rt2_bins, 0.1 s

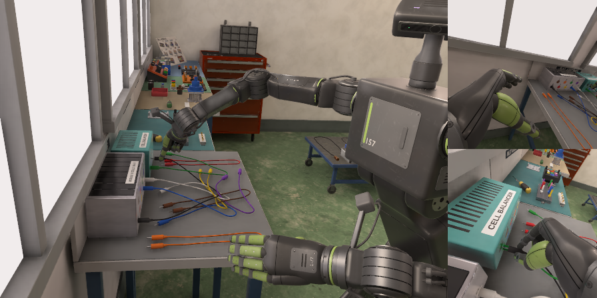R 548 -553 87, 37 -15 -92, -35 -94 1, 1, tips 15 35 125, 17 57 126, 7 45 63, -10 42 56, -22 42 51. L 526 161 191, -2 -85 -53, -96 17 -23, 96, tips 15 12 123, 21 -106 124, 4 -106 125, -13 -107 122, -28 -104 102. Base. Camera 833 653 602, -37 -86 -36, -92 38 6

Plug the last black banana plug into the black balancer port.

0 129 128 128 128 128 128 255 128 128 128 128 128 128 128 128 128 128 128 128 128 128 128 128 128 128 128 128 128 0 128 128 128 128 128 128 128 128 128 128 128 128 128 128 128 128 128 128
